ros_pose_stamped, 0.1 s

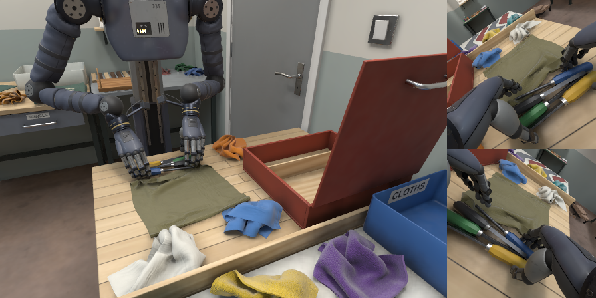R 333 -114 821, -2 17 -98, 99 11 0, 55, tips 16 21 124, 21 93 127, 4 88 125, -12 90 122, -27 90 109. L 342 32 839, -2 -18 -98, -100 10 0, 92, tips 15 7 124, 21 -100 126, 4 -101 125, -13 -101 121, -27 -99 105. Base. Camera 1165 -195 1304, -81 37 -46, 41 91 1
right_pose: {position: {x: 0.3327, y: -0.1145, z: 0.8214}, orientation: {x: -0.664, y: -0.743, z: -0.058, w: 0.065}}
right_gripper: {position: 0.0548}
right_thumb: {thumb_x: 0.0156, thumb_y: 0.0206, thumb_z: 0.1241}
right_index: {index_x: 0.0206, index_y: 0.0931, index_z: 0.1268}
right_middle: {middle_x: 0.0042, middle_y: 0.0878, middle_z: 0.1254}
right_ring: {ring_x: -0.0124, ring_y: 0.0897, ring_z: 0.1216}
right_little: {little_x: -0.0274, little_y: 0.0897, little_z: 0.1090}
left_pose: {position: {x: 0.3419, y: 0.0320, z: 0.8386}, orientation: {x: 0.670, y: -0.737, z: 0.059, w: 0.068}}
left_gripper: {position: 0.0924}
left_thumb: {thumb_x: 0.0151, thumb_y: 0.0071, thumb_z: 0.1240}
left_index: {index_x: 0.0208, index_y: -0.1000, index_z: 0.1255}
left_middle: {middle_x: 0.0041, middle_y: -0.1005, middle_z: 0.1251}
left_ring: {ring_x: -0.0127, ring_y: -0.1009, ring_z: 0.1214}
left_little: {little_x: -0.0275, little_y: -0.0994, little_z: 0.1050}
base: {forward: 0.0000, left: 0.0000, turn_left: 0.000}

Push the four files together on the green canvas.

right_pose: {position: {x: 0.3327, y: -0.1146, z: 0.8204}, orientation: {x: -0.664, y: -0.743, z: -0.058, w: 0.066}}
right_gripper: {position: 0.0382}
right_thumb: {thumb_x: 0.0155, thumb_y: 0.0296, thumb_z: 0.1221}
right_index: {index_x: 0.0207, index_y: 0.0903, index_z: 0.1269}
right_middle: {middle_x: 0.0042, middle_y: 0.0804, middle_z: 0.1244}
right_ring: {ring_x: -0.0124, ring_y: 0.0882, ring_z: 0.1216}
right_little: {little_x: -0.0275, little_y: 0.0881, little_z: 0.1089}
left_pose: {position: {x: 0.3420, y: 0.0319, z: 0.8385}, orientation: {x: 0.670, y: -0.737, z: 0.059, w: 0.068}}
left_gripper: {position: 0.0923}
left_thumb: {thumb_x: 0.0150, thumb_y: 0.0072, thumb_z: 0.1240}
left_index: {index_x: 0.0209, index_y: -0.1000, index_z: 0.1256}
left_middle: {middle_x: 0.0041, middle_y: -0.1003, middle_z: 0.1251}
left_ring: {ring_x: -0.0127, ring_y: -0.1007, ring_z: 0.1214}
left_little: {little_x: -0.0276, little_y: -0.1001, little_z: 0.1049}
base: {forward: 0.0001, left: 0.0000, turn_left: 0.000}
